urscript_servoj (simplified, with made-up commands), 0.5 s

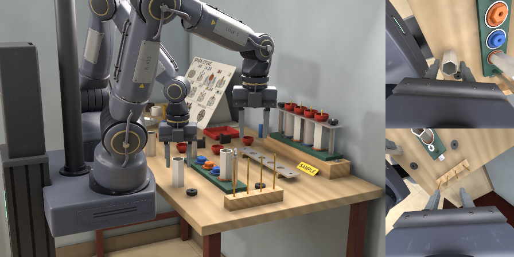R joints 10 8 12 107 -23 68 -50, 392 -270 207, 0 0 -100, 88 -48 0, 49. L joints -80 46 -35 119 19 38 102, 265 -55 72, 0 0 -100, 93 -38 0, 50. Torso joints 506. Base. Camera -245 -1334 549, 39 89 -26, 92 -40 0
right: servoj([0.1771, 0.1377, 0.2026, 1.8628, -0.4064, 1.1800, -0.8812])
right: rq_move(142)
left: servoj([-1.3993, 0.8050, -0.6066, 2.0756, 0.3305, 0.6695, 1.7832])
left: rq_move(138)
set_torso([0.506])
set_base([0.000, 0.000, 0.0000])

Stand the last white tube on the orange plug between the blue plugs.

left: servoj([-1.3942, 0.8094, -0.6025, 2.0738, 0.3330, 0.6675, 1.7806])
left: rq_move(197)
